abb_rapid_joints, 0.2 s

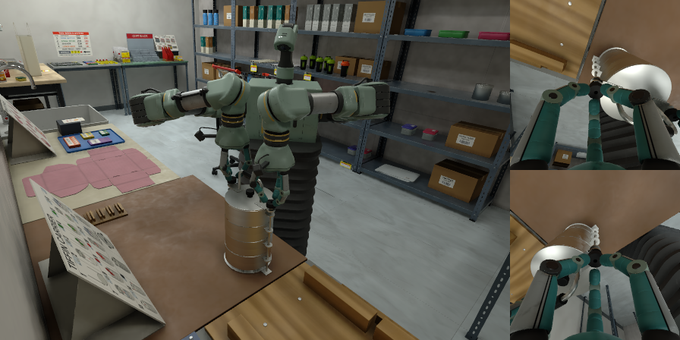R joints 96 34 -74 114 -127 133 56, 426 -136 1104, 0 0 -100, -92 38 0, 18, tips 0 -17 147, 14 9 146, -15 8 147. L joints 108 6 -98 71 -106 110 -54, 544 -14 1104, 0 0 -100, 13 -99 0, 20, tips 0 18 147, 16 -9 146, -15 -10 148. Torso joints 398. Base. Camera 1208 -12 1499, -90 -7 -43, -9 100 4
T_ROB_R: MoveAbsJ [95.8,33.7,-74.0,114.1,-126.9,133.4,55.8], vmax, fine, tool0;
T_ROB_R: g_MoveTo 18.2;
T_ROB_R: Set_thumb [0.0,-17.3,146.7];
T_ROB_R: Set_index [14.4,8.5,146.1];
T_ROB_R: Set_middle [-15.1,8.2,146.7];
T_ROB_L: MoveAbsJ [108.1,5.7,-98.2,70.7,-106.5,109.8,-54.3], vmax, fine, tool0;
T_ROB_L: g_MoveTo 20.0;
T_ROB_L: Set_thumb [0.0,18.0,146.7];
T_ROB_L: Set_index [15.5,-8.6,146.3];
T_ROB_L: Set_middle [-14.9,-10.3,147.5];
Set_torso [398.3];
Set_base [0.0,0.0,0.0];

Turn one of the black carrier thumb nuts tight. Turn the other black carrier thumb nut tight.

T_ROB_R: MoveAbsJ [99.9,34.5,-79.6,113.9,-120.6,126.2,20.3], vmax, fine, tool0;
T_ROB_R: g_MoveTo 19.0;
T_ROB_R: Set_thumb [0.0,-17.2,146.7];
T_ROB_R: Set_index [15.5,8.6,146.2];
T_ROB_R: Set_middle [-15.3,8.9,146.8];
T_ROB_L: MoveAbsJ [106.7,6.1,-95.6,71.0,-109.6,112.1,-15.7], vmax, fine, tool0;
T_ROB_L: g_MoveTo 19.0;
T_ROB_L: Set_thumb [0.0,17.0,146.7];
T_ROB_L: Set_index [15.4,-8.3,146.7];
T_ROB_L: Set_middle [-14.9,-9.2,147.0];
Set_base [-0.1,-0.1,0.0];
